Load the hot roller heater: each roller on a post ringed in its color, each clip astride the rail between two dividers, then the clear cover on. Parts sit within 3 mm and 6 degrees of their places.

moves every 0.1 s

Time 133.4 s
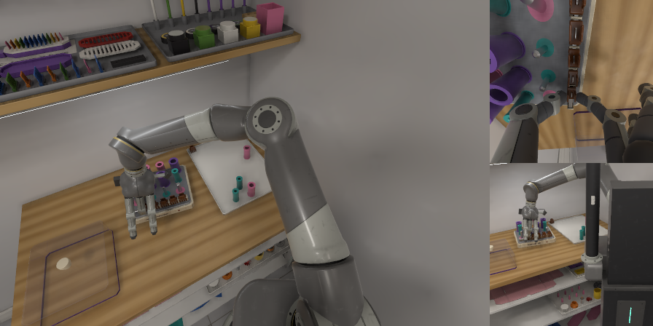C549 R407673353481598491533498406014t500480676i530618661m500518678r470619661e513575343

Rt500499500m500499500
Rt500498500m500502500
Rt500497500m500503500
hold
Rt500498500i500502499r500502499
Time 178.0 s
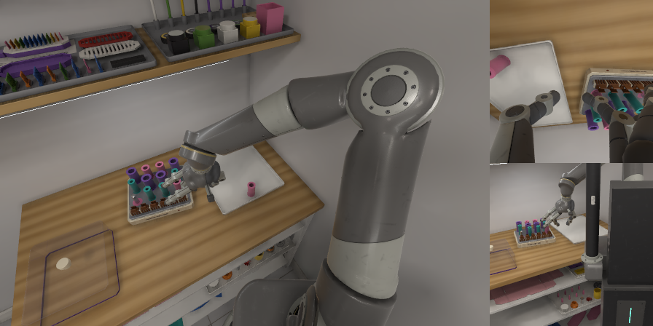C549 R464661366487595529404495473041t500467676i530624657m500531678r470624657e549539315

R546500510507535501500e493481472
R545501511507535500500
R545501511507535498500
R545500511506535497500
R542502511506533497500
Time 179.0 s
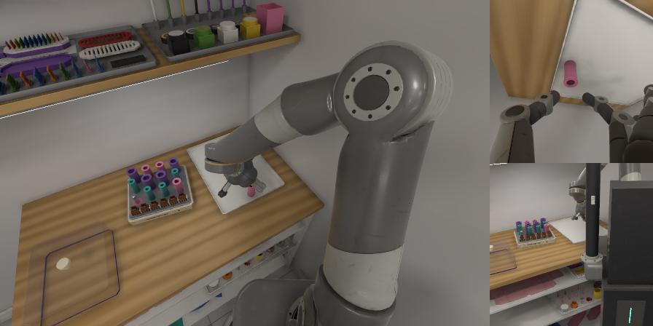C549 R504665376530587540428493569041t500467676i530624657m500531678r470624657e541535310

hold
R499500499500500499500
R500500500
hold
hold
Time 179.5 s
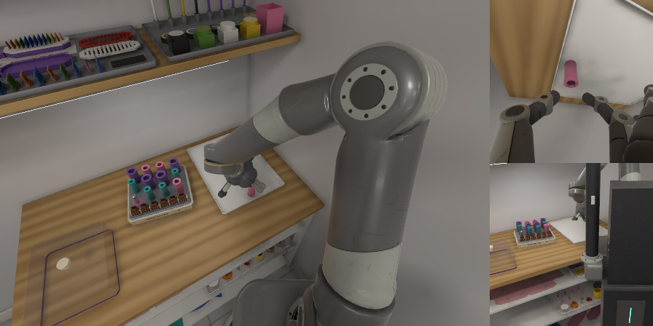C549 R504666376531586540428494569041t500467676i530624657m500531678r470624657e541535310

R500508500
R500516500
R500520501
R500518500t500504500m500495500
R500513500t500505500
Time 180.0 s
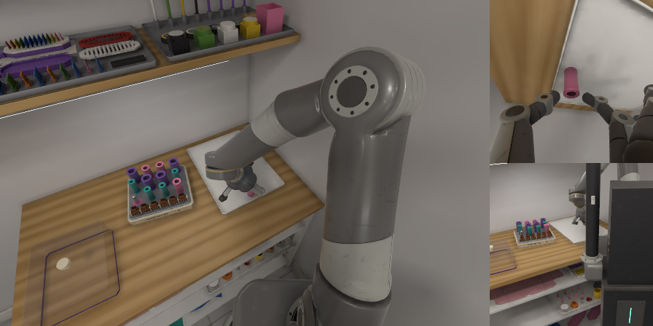C549 R504673376531586540428494569039t500467676i530624657m500530678r470624657e540539316

R500509500m500495500
R500505500t500505500m500495500
Rt500505500m500495500
Rt500505500m500495500
R500498500t500501500m500498499
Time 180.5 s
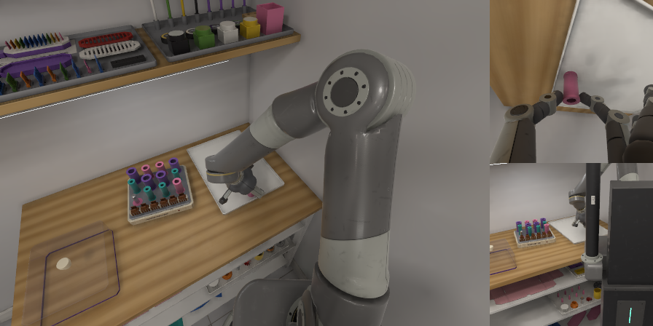C549 R504676376531586540428494569027t500473676i530624657m500524679r470624657e539541318

R499489500t500502499i500496504m500495498r500496504
R497476500i500495505r500495505
R491463498t500504499i500493506m500494499r500493506
R483456497500499500500e500483473
R470460496500497500500
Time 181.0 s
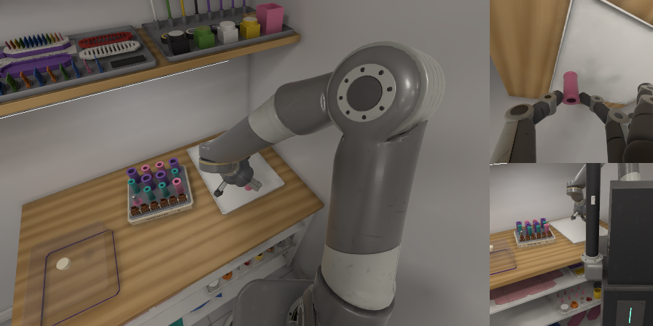C549 R501664375531586540428494569026t500473676i530618662m500523678r470618663e539534308

R460468495500496500500i500496503m500494498r500496503
R452479494499496500500i500495503r500496503
R448487493499496500500
R448493493500495500500i500496502r500497502
R447496493501495500500e477513518
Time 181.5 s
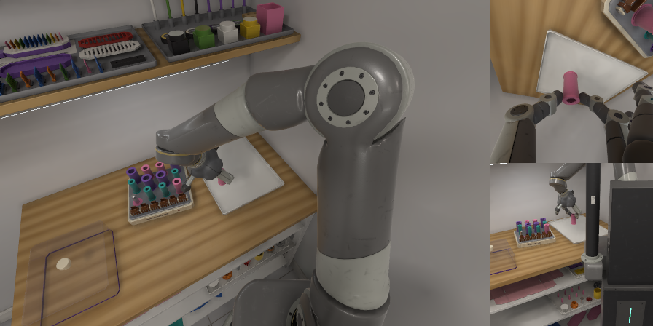C549 R474650372527587542422494562026t500473676i530611667m500523678r470613666e530535309

R447497493500495500500
R447497493500495500500r500498501
R447497493500495500500
R447497493501494500500
R448497493501494501500e469517508
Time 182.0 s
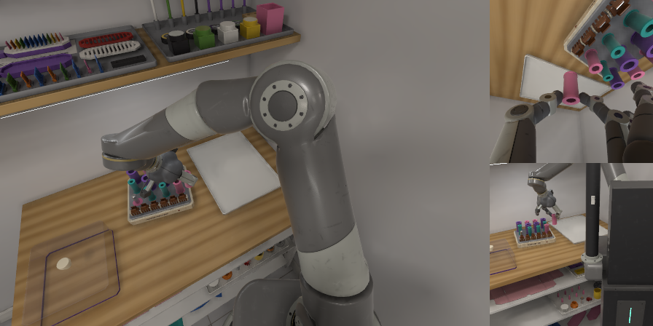C549 R444648368524586545416495555026t500473676i530610667m500523678r470610668e513543316

R447497492500495501500e469518507
R447497493500495501500e466519504
R447497493501494500500e465519500
R448498493501494500500e464521498
R448500493500495501500
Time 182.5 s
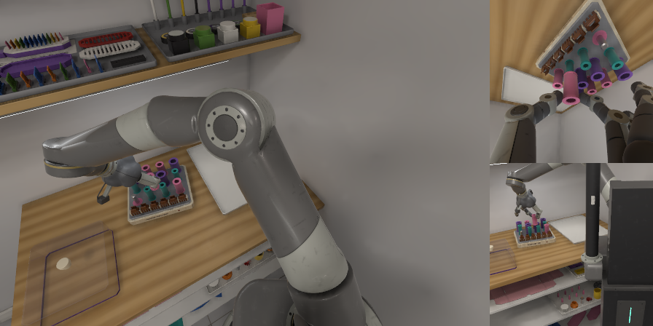C549 R418647364519586546412495547026t500473676i530610667m500523678r470610668e494554318

R452504493500495501500
R460508494501496501500
R473511496501497501500
R486512499
R495507500
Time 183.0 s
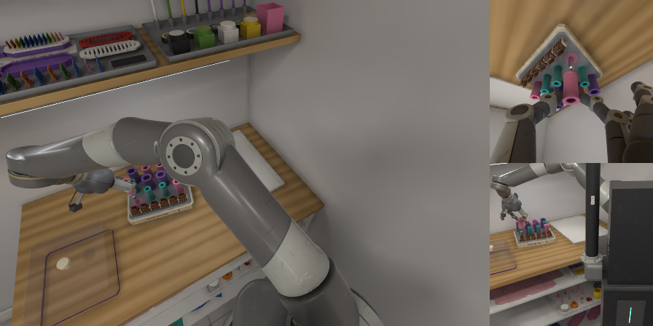C549 R396651361516586548409494541026t500473676i530610667m500523678r470610668e479565315

hold
hold
hold
R501505501
R500510502
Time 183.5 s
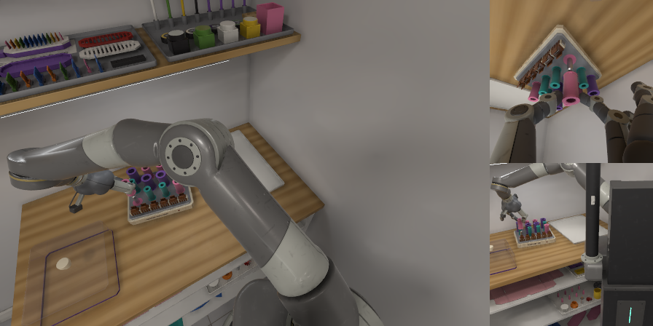C549 R396653361516586548409494541026t500473676i530610667m500523678r470610668e479565316

R500511502
R500509500
R501509499
R500512500e499507505
R500518501e498510507
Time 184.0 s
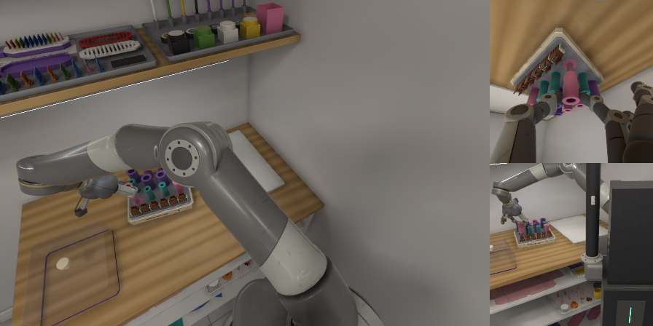C549 R396659362516586548409494541026t500473676i530610667m500523678r470610668e478568317

R500522500
R500519499
R500514499
R500507500
hold
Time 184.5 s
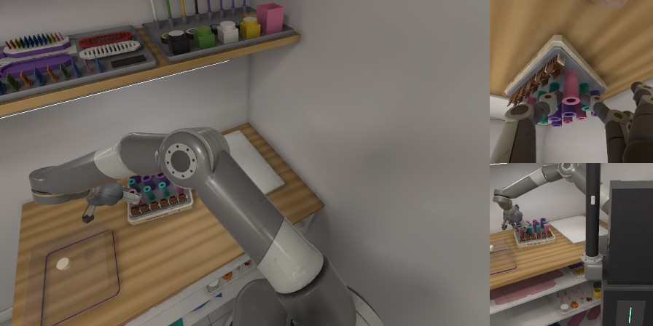C549 R396668362516586548409494541026t500473676i530610667m500523678r470610668e477573319

hold
hold
hold
R500500500t500502499m500498499
Rt500501500m500499500
Rt500498500m500501500
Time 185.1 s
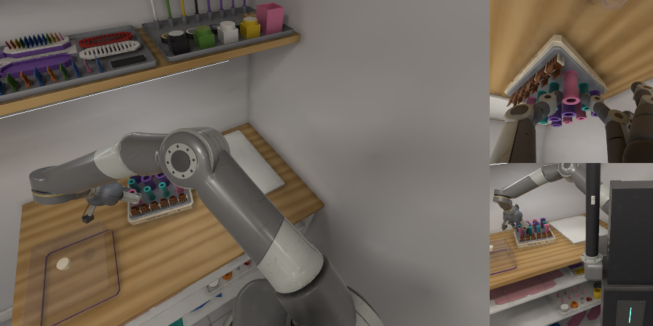C549 R395668362516586548409494541027t500473676i530610667m500524678r470610668e477573319

Rt500497500m500503500
Rt500496500m500504500
Rt500495500i500504497m500506500r500504497
Rt500497500i500509494m500504500r500509494
Rt500499500i500511492r500511492
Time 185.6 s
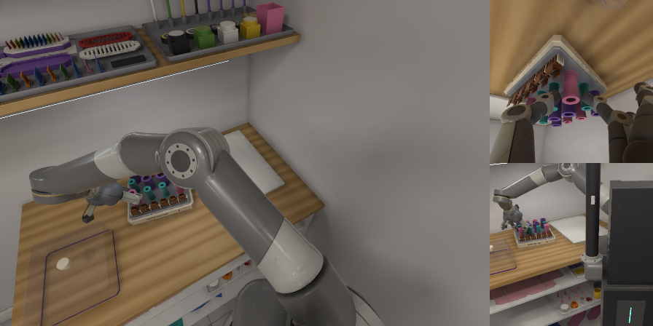C549 R395668362515586548409494541038t500468676i530616663m500529679r470617664e477573319

Ri500509493r500509493
Ri500506495r500506495
R501501500
Rr500502498
R500494499500499500500i500501499
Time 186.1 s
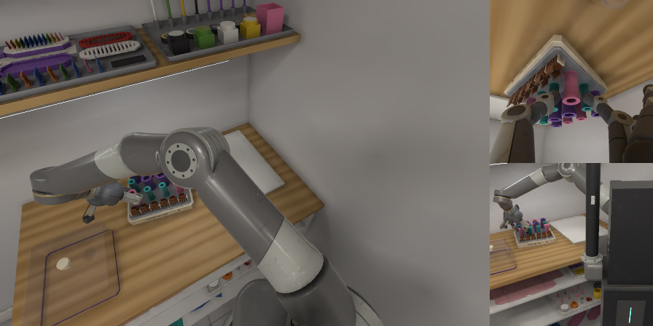C549 R396668362515586548409494541038t500468676i530624658m500530679r470623658e477573319

R499483497500497500500
R496475489500489500500t500498500m500502500r500503497
R493472478500478500500
R490474471500469501500e527472500
R489482468500465501500e528477503
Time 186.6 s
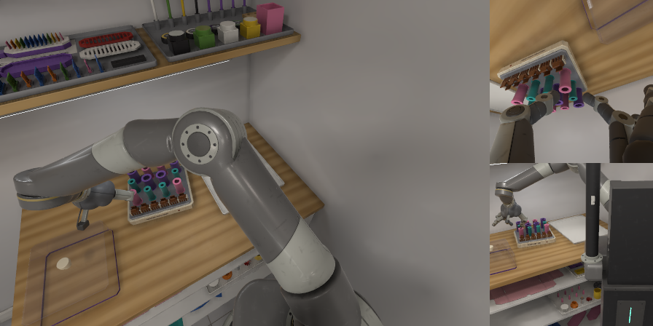C549 R391655351496586550400493504042t500466676i530624657m500531679r470622660e485561317

R488490468499465501500r500504496e526482505
R487495467499465500500e524488507
R487497467499464500500e522493510
R487499468499464501500e521498513
R487500469499464501500e519504516
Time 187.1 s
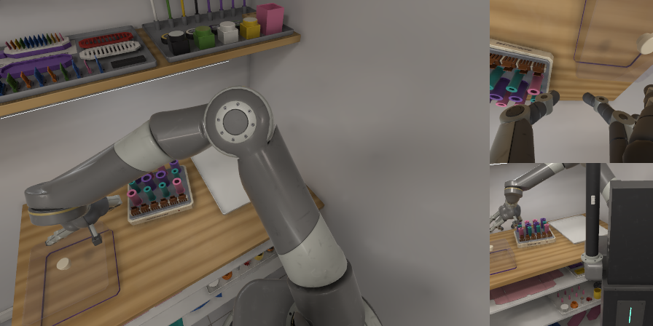C549 R383653333465586536421493439042t500466676i530624657m500532679r470622660e497555321

R486501470498464501500
R485500470498464500500
R485500470498464500500
R485501470498464501500
R485502472498466501500e499533524
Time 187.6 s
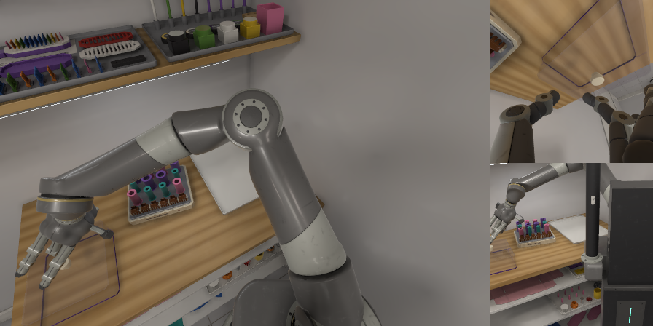C549 R376653316451587507471492405042t500466676i530624657m500532679r470622660e502563331

R486503474498468500500e493536521
R486504476499470500500e488534515
R488505478499474500500e486530510
R491506484499482500500
R495506491499489500500
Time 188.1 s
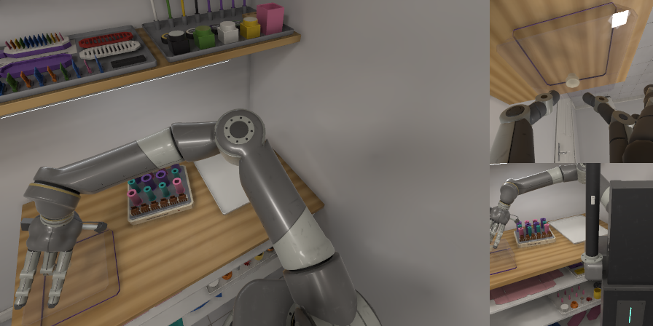C549 R369655303455587481524491403042t500466676i530624657m500532679r470622660e496579338

hold
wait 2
R500500500
hold
hold
R498508499
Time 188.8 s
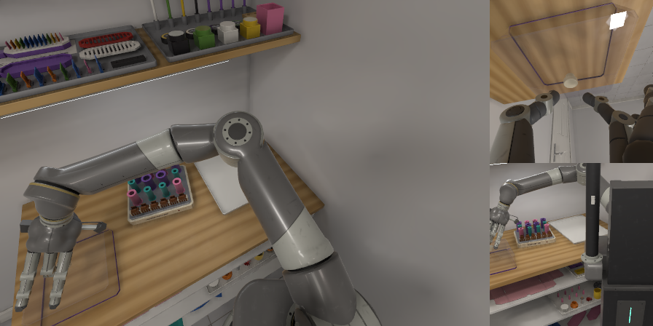C549 R369656302455587479526490404042t500466676i530624657m500532679r470622660e495581338

R497516498
R497519498
R500518499t500505500m500495500r500503497
R501514500t500506500m500494500
R501509500t500506500m500494500
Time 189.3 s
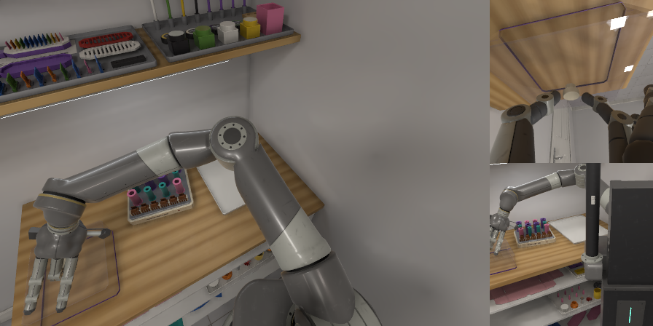C549 R368665302455587479526490404036t500469676i530624657m500528679r470621660e493585339

R500504500t500506500m500494500
R500501500t500506500m500494500
Rt500506500m500498500
R500501500t500511496i500498502m500482493r500502498
Rt500521491i500495504m500465484r500499501
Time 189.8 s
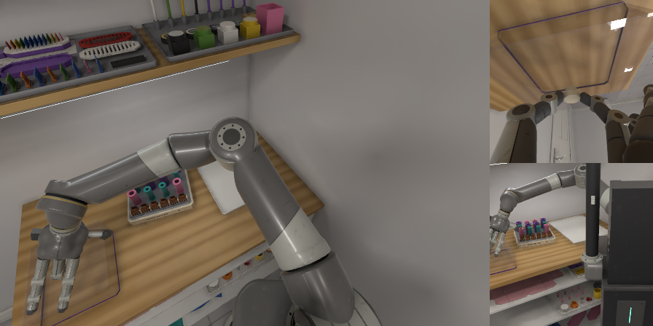C549 R368666302455587479526490404026t500475677i530624657m500524679r470620661e493585339

R500501500t500530485i500493506m500453473r500495504
Ri500492506m500454475r500493505
Rt500530486i500492506m500454474r500492506
R501499500i500492506r500492505
R501497500i500492505r500492505
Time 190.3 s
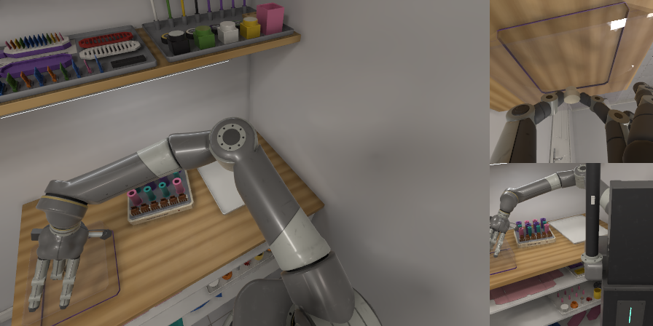C549 R368666302455587479526490404024t500476675i530612667m500523678r470609669e493585339

R500491500i500492505r500494504
R500482500i500492505r500493504
R501471501500501500500i500492505e506489498
R504462504500503500500i500492504r500497502e509485498
R508458511500508500500i500492504r500497501e514476496
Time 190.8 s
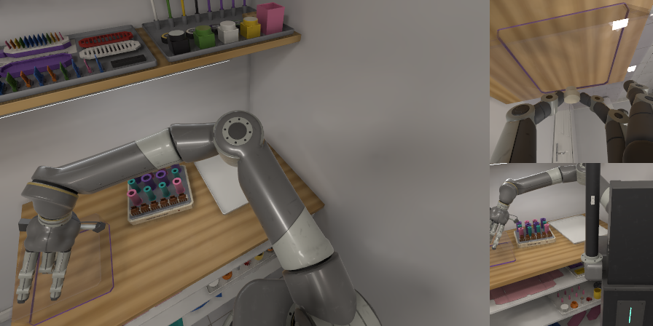C549 R369652303454587481522490403024t500476675i530599674m500523678r470602674e496580338

R513459518500513500500
R516468523500515500500
R517478525500516500500i500498501r500497501
R517487525500517500500r500496502
R516491525500517500500
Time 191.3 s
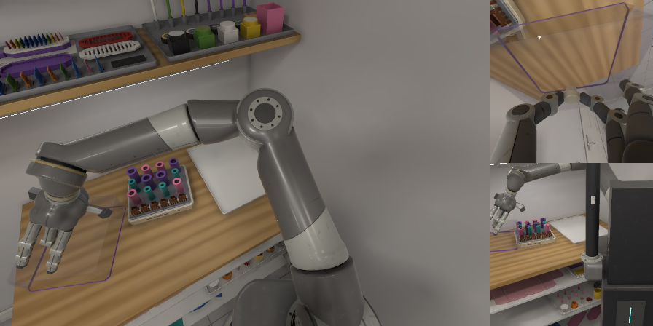C549 R377640315451587494495490401024t500476675i530595676m500523678r470597675e507566335

R516494525500517500500
R517497525500517500500e515486495
R517498525500517500500e513487494
R517498525500517500500e511486492
R516498525501517499500e509486491
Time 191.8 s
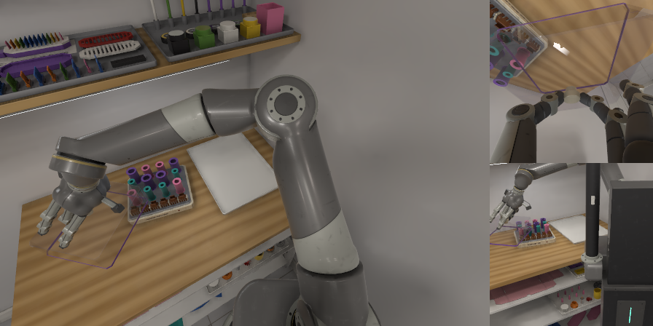C549 R386639331452587512459490409024t500476675i530595676m500523678r470595676e516558332

R516499525501517499500
R516499525500518500500
R516498524500518500500
R516499525500517500500
R516499525500517500500
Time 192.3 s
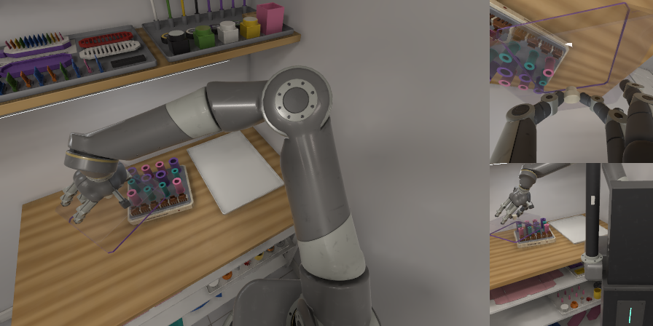C549 R394639344457587526434490426024t500476675i530595676m500523678r470595676e519551327

R516499525500517499500
R516498525501517499500e499495495
R515498525501517500500e499496496
R516499525500518500500
R515499525500517500500
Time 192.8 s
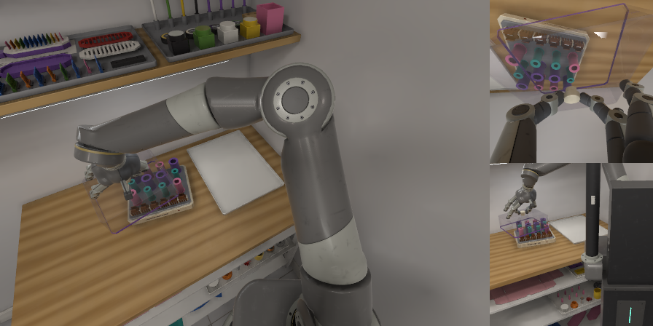C549 R404639360470587539411490455024t500476675i530595676m500523678r470595676e519548324

R515499525501517500500
R515499524501516500500
R513498521500515500500
R511498518500513499500
R509499515500510499500
